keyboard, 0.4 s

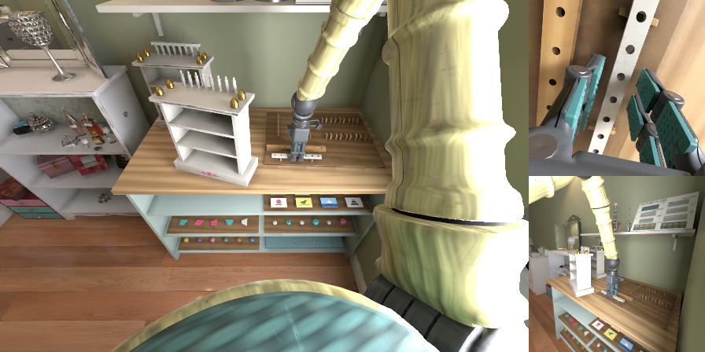R 135 578 675, 0 100 0, -4 0 -100, 36. Base. Camera 614, 0 73 69, 100 0 0

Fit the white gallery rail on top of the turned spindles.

> f1 j1 x36
